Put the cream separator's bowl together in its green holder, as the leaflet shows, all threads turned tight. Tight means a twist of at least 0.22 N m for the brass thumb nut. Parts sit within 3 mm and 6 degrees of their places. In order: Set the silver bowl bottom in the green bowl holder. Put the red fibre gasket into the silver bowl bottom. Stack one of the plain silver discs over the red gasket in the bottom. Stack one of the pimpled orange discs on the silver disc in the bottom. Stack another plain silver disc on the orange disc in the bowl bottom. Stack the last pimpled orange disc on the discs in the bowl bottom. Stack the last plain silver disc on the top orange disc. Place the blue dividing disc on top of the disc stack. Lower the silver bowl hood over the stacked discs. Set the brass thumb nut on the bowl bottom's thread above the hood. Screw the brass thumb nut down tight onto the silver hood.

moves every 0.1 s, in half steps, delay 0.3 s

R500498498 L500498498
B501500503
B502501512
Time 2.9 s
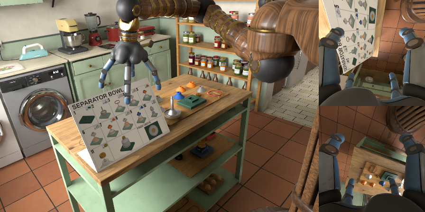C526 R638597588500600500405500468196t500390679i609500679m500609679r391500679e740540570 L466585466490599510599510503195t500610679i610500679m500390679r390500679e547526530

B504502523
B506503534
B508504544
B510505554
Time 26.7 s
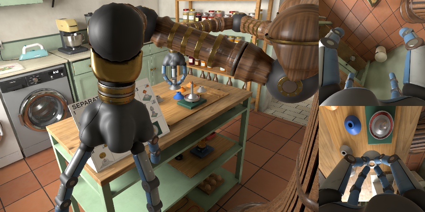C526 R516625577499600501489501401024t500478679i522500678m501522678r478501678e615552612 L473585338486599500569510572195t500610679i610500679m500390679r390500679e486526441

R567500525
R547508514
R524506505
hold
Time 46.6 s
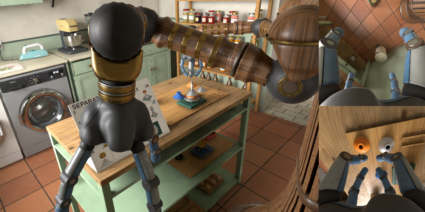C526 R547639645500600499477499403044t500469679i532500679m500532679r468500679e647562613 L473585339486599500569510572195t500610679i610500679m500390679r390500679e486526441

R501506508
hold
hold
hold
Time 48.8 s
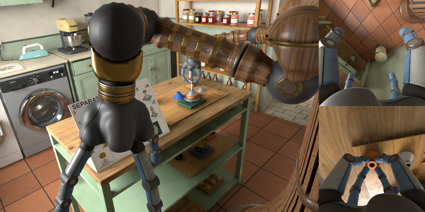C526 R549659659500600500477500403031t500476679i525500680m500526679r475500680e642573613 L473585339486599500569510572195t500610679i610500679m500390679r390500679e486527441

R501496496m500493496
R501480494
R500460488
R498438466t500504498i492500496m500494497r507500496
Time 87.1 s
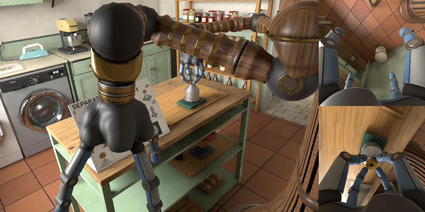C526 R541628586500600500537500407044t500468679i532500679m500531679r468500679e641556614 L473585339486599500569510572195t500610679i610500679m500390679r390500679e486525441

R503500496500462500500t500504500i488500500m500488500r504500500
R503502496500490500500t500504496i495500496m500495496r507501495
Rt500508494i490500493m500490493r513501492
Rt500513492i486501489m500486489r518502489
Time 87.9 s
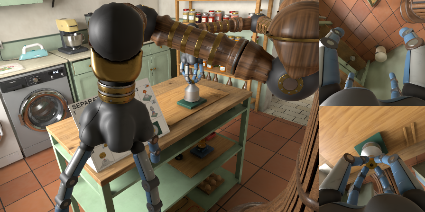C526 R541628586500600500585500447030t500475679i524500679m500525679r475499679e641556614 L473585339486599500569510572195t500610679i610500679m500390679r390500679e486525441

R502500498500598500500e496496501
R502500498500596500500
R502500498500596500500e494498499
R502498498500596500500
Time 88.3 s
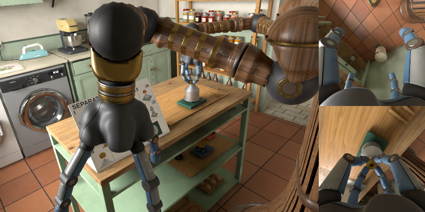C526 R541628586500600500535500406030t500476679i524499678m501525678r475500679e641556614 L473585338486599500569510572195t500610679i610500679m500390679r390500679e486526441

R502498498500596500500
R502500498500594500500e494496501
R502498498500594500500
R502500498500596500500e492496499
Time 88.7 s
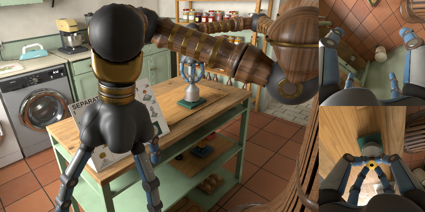C526 R541628586500600500464500407030t500476679i524500678m501525678r475500679e642556614 L473585338486599500569510572195t500610679i610500679m500390679r390500679e486527441

R502498498500596500500
R502498498500596500500
R502500500500596500500e494494501
R502498498500594500500
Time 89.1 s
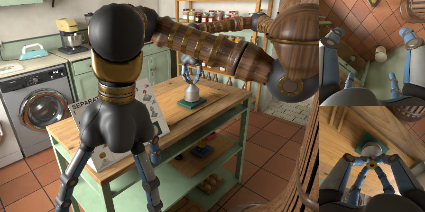C526 R541628586500600500411500454030t500476678i524500678m501525678r475500679e642555614 L473586338486599500569510572195t500610679i610500679m500390679r390500679e486526441

R502500498500594500500e494496499
R502498498500596500500
R502498500500596500500e496498501
R502500500500596500500m497485492r516498492
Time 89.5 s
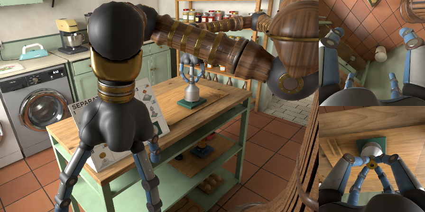C526 R541628586500600500403500525030t500476678i524500678m501525679r475500679e641554614 L473585338486599500569510572195t500610679i610500679m500390679r390500679e486525441

R504498499500596500500e494494499
R504498499500594500500
R504498499500594500500
R504498501500596500500e496494501
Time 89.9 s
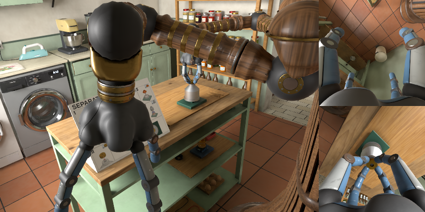C526 R541628586500600500437500578030t500476678i524500678m501525678r475500679e641553614 L473585338486599500569510571195t500610679i610500679m500390679r390500679e486525441

R504498499500596500500
R502500498500596500500t500507497i490501495m498489495r511499495e492492499
R503498496500594500500t500502499i497500499m500497499r503500499
R504498499500590500500t500499500i501500500m500501500r499500500
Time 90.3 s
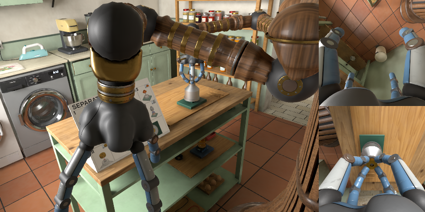C526 R541628586500600500514500599030t500476678i524500678m500525678r475500679e641553614 L473585339486599500569510572195t500610679i610500679m500390679r390500679e486526441

R504498499500530500500t500499500i501500500m500501500r499500500
R504500499500454500500t500499500i501501500m499502500r498500500e496502501
R502498498502412500500t500498500i502501500m499503500r497500500
R502498498502404500500t500496499i505500499m500505500r495500500e494504501
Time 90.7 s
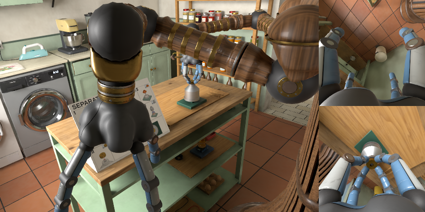C526 R541628586500600500571500570032t500474679i526499679m501526678r474500679e642552614 L473585338486599500569510572195t500610679i610500679m500390679r390500679e486526441

R503498496500402500500t500496499i505500499m500504500 Le499514504
R500496498500404500500i504500500e490500499
R500498498500406500500
R500496498500404500500i500500501m499501500e494504501
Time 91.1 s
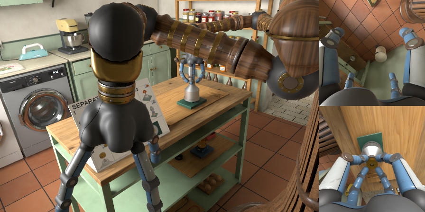C526 R541628586500600500516500599039t500471679i529500679m501529678r471500679e642552614 L473585339486599500569510572195t500610679i610500679m500390679r390500679e486525441

R502498498500404500500
R502500498500406500500e492502499
R502500498500406500500
R500496498500404500500e492504501
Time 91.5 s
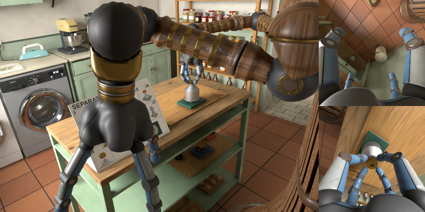C526 R541628586500600500446500584044t500468679i532500679m500531678r469500679e642553614 L473585339486599500569510571195t500610679i610500679m500390679r390500679e486526441

R500496498500404500500
R503500496502406500500
R503500496502406500500e492504499
R500496498500404500500
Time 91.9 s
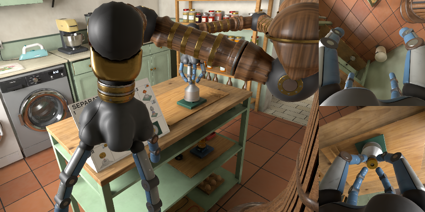C526 R541628586500600499404500527044t500468679i532500679m500531678r469500679e642554614 L473585339486599500569510571195t500610679i610500679m500390679r390500679e486526441

R500498498500404500500e492502501
R500498498500406500500
R502500498500406500500
R502500498500406500500e494504499 Le501506504
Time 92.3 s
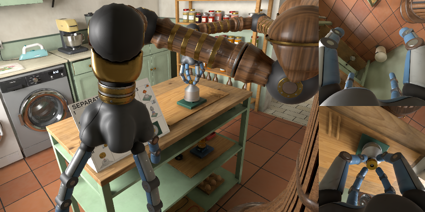C526 R541628586500600500410500456044t500468679i532500679m500531678r469500679e642555614 L473585339486599500569510572195t500610679i610500679m500390679r390500679e486527441

R500496498502404500500
R500498498502404500500
R502498498500406500500e494502499 Le501504504
R502498498500406500500
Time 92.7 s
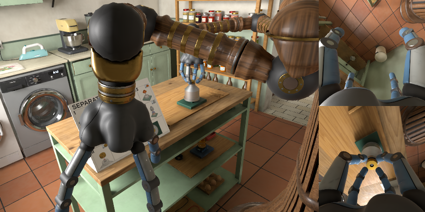C526 R541628586500600499454499411044t500468679i532500679m500531678r469500679e642555614 L473585339486599500569510572195t500610679i610500679m500390679r390500679e486526441

R502498498500404500500e494500499
R502498498500404500500t500505500i493500499m500495500r507500499
R501496496500406500500t500510500i488500499m500490500r512500499e496502501
R501496496500418500500t500511500i487500499m500489500r513500499
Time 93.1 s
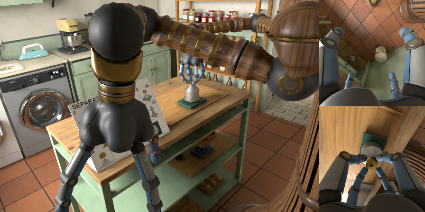C526 R541628586500600500534500406044t500468679i532500679m500531678r469500679e641556614 L473585338486599500569510572195t500610679i610500679m500390679r390500679e486526441

R502500498500454500500t500512500i488500500m500488500r500501500
R502502498500486500500t500502498i496499497m500497498r505501497
Rt500506495i491499493m501492494r512501493
Rt500509492i486498490m502486490r519501490
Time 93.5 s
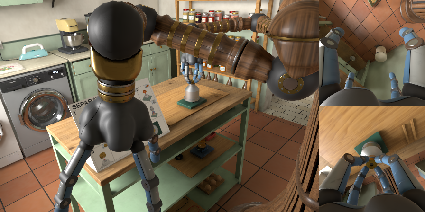C526 R541628586500600500581500441031t500474680i525501680m500525679r474499680e641556614 L473585339486599500569510571195t500610679i610500679m500390679r390500679e486525441

R503502496500514500500t500511494r518501491
R502500498500550500500t500510495m501487493r516501492e498498500
R502500498500582500500i485500493
R502498498500594500500m499487494r515500493
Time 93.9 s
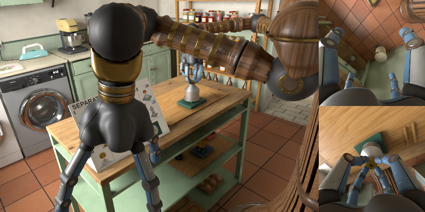C526 R541628586500600500585500447030t500475678i524501678m499524678r475499679e641556614 L473585339486599500569510572195t500610679i610500679m500390679r390500679e486526441

R502500498500596500500e496498501
R502500498500596500500
R502500498500596500500e494496499
R502500498500596500500
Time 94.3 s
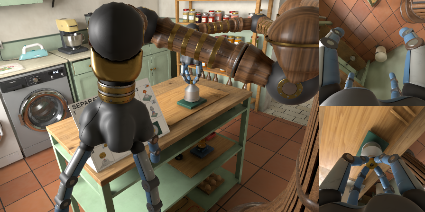C526 R541628586500600500539500408030t500475678i524500679m500524678r475500679e641556614 L473585338486599500569510572195t500610679i610500679m500390679r390500679e486527441

R502500498500596500500
R502500498500596500500r516499493e494496501
R504500499500594498500
R502500498500594498500
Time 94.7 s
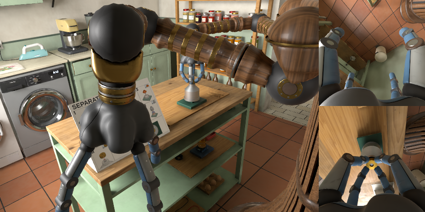C526 R541628586500600500467500405030t500475678i524500679m500524678r475500679e642556614 L473585338486599500569510572195t500610679i610500679m500390679r390500679e486527441

R502500498500596500500e492498499
R504500499500596500500
R504500499500596500500
R502500498500596500500e494498501
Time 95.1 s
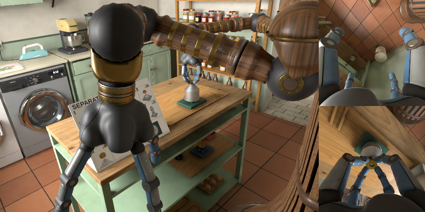C526 R541628586500600500418500443030t500475678i524500679m500525678r475500679e641555614 L473585338486599500569510572195t500610679i610500679m500390679r390500679e486526441

R504500499500594500500
R504500499500594500500m498486493r516498492e492494499
R504500499500596500500
R502500498500596500500
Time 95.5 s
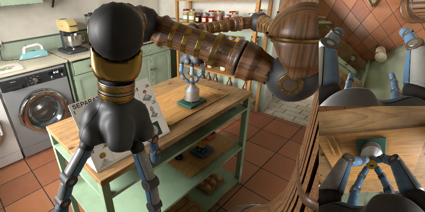C526 R541628586500600500402500522030t500475678i524500679m500525678r475500679e641554614 L473585339486599500569510572195t500610679i610500679m500390679r390500679e486526441

R504500499500596500500e494498501
R504500499500596500500 Le499504506
R504500499500594500500e492494499
R502500498500594500500
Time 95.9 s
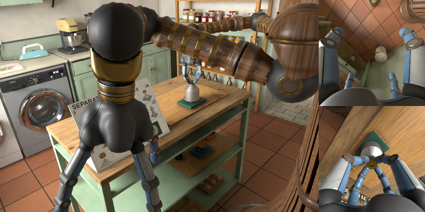C526 R540628586500600500442500581030t500476678i524501679m500525678r476500679e641554614 L473585338486599500569510572195t500610679i610500679m500390679r390500679e486526441

R502500498500596500500e494494499
R504500499500596500500t500507497i487500494m498489495r512498495
R504500499500596500500t500503499i495500498m499496498r505499498
R504500499500594500500t500499500i501500500m500501500r499500500e498500502
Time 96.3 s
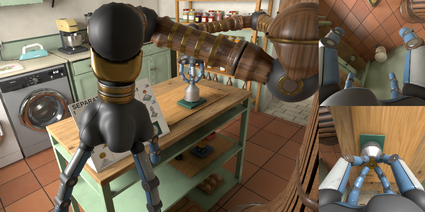C526 R540628586500600500510500599030t500475678i524500679m500524678r476500679e641553614 L473585338486599500569510572195t500610679i610500679m500390679r390500679e486526441

R504500499500544500500i501500500
R502500498500466500500t500499500i501501500m500502500r498500500
R502500498500418500500t500498500i502501500m500503500r498500500e492502499
R502498498500406500500t500496499i505500499m500505500r494500500
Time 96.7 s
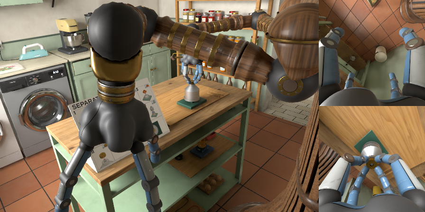C526 R541628586500600500570500571032t500473679i526500679m500525678r474499679e641552614 L473585338486599500569510572195t500610679i610500679m500390679r390500679e486526441

R503496496500404500500t500495499i506499499m500505500
R501496496500404500500t500497499e494504501
R500498498500404500500t500499501i502499500r498501500
R500498498500404500500e496504501
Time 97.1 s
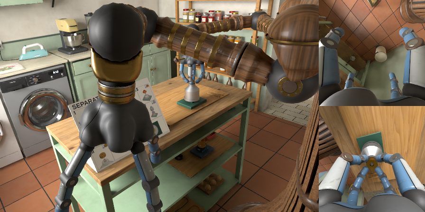C526 R541629586500600500520500598039t500470678i529501679m500529678r471499679e642553614 L473585339486599500569510572195t500610679i610500679m500390679r390500679e486527441

R502500498500406500500
R502498498500406500500i499500500e494500499
R500500498500404500500
R500496498500404500500e492502501
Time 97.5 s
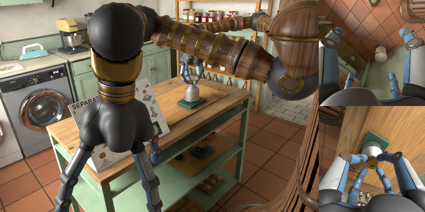C526 R541628586500600500449500586044t500468679i533500679m500531678r468500679e642554614 L473585339486599500569510572195t500610679i610500679m500390679r390500679e486526441

R500496498500406500500
R502500498500406500500
R502502498500404500500e494506499
R500496498502404500500
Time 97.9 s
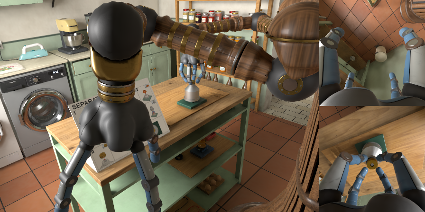C526 R541628586500600500408500539044t500468679i532500679m500531678r468500679e642554614 L473585339486599500569510572195t500610679i610500679m500390679r390500679e486526441

R500496498502406500500e492500501
R500496498500406500500
R502500498500406500500
R503502496500404500500e494504499
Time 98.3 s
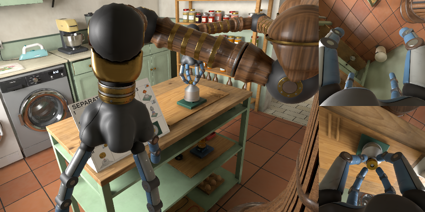C526 R541629586500600500406500467044t500468679i532500679m500531678r468500679e642555614 L473585339486599500569510572195t500610679i610500679m500390679r390500679e486527441

R500498498500404500500
R500496498500406500500e494502501
R502496498500406500500
R503500496502404500500
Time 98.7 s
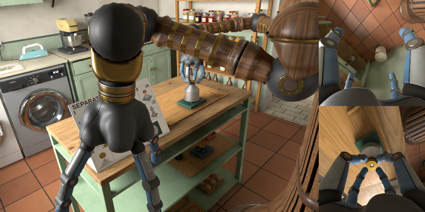C526 R541629586500600500459500409044t500468679i532500679m500531678r468500679e642555614 L473585338486599500569510572195t500610679i610500679m500390679r390500679e486526441

R503500496500404500500e494502499
R500496498500406500500t500505500i496500501m500496501r505500500
R502498498500406500500t500511500i491500501m500491501r511500500e496502501
R502496498500412500500t500513500i488500500m500488500r513500500
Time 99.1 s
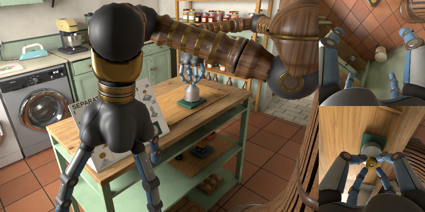C526 R541629586500600500531500405044t500468679i532500679m500531678r468500679e641556614 L473585339486599500569510572195t500610679i610500679m500390679r390500679e486525441

R502500498500446502500t500508499i486500499m500486499r513500499
R503502496500482500500t500503497i497500497m500496497r506500496
Rt500507494i492500494m500491493r511500492
R502504498500500500500t500512492i487501490m499486490r516501489
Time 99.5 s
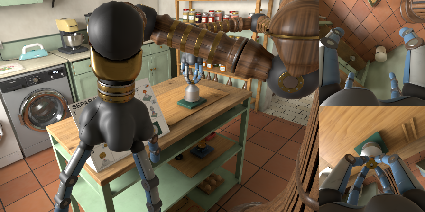C526 R541628586500600500580500440031t500475681i525500680m500526680r474500681e641556614 L473585339486599500569510571195t500610679i610500679m500390679r390500679e486525441

hold
Rt500509496i490501495m499489495r513500494
R503498496500508500500t500507497i492500497m499491496r511500495
R503498496500542500500t500508496i491500496m499490495r512500494
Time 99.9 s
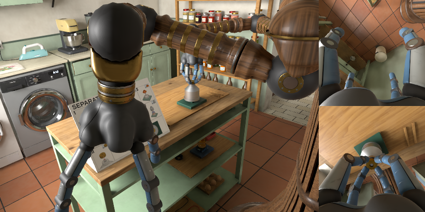C526 R541629586500600500585500447030t500475679i524500678m500525678r475500679e641557614 L473585339486599500569510572195t500610679i610500679m500390679r390500679e486525441

R502498498500576500500t500510495i488501495m499488494r514500493e494500501
R502498498500592500500t500511494i487501493m498487493r515499492
R502498498500596500500t500511495
R503498496500596500500i488501494e492500501
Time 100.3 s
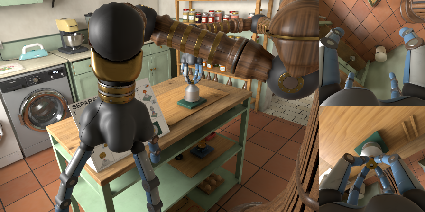C526 R541629586500600500571500430030t500475679i524499678m501525678r475500679e642557614 L473585338486599500569510572195t500610679i610500679m500390679r390500679e486525441

R502498498500596498500
R502498498500596498500
R502498498500594500500e494498501
R502498498500594500500
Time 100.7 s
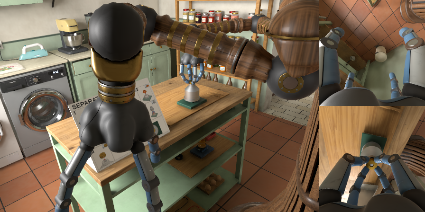C526 R541629586499600500516500401030t500476679i524499678m500525678r475500679e642557614 L473585339486599500569510572195t500610679i610500679m500390679r390500679e486525441

R502498498500596500500
R502498498500596500500e494500501
R502498498500596500500
R502498498500596500500
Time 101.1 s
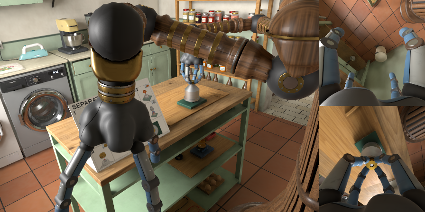C526 R541629586500600500439500421030t500476679i524500678m500525678r475501679e642557614 L473585338486599500569510572195t500610679i610500679m500390679r390500679e486525441

R502498498500594500500e492500501
R502498498500594500500
R502498498500596500500
R502498498500596500500e492500501
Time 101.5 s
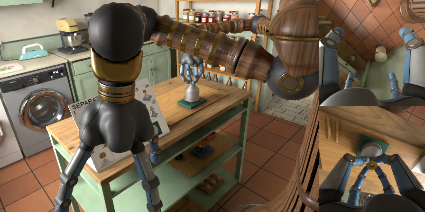C526 R541629586500600500402500482030t500476679i524500678m500525678r475501679e642558614 L473585338486599500569510572195t500610679i610500679m500390679r390500679e486525441

R502498498500596500500
R502498498500594500500
R502498498500594500500m497485493r516498492e494500501
R502498498500596500500
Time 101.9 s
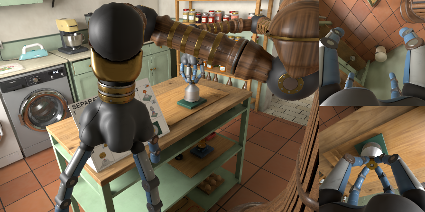C526 R541629586500600500410500544030t500476679i524500678m501525678r475501678e642558614 L473585338486599500569510572195t500610679i610500679m500390679r390500679e486525441

R502498498500596500500
R502498498500596500500e494500501
R502498498500596500500
R502498498500594500500t500509495i490500495m497487494r514498493
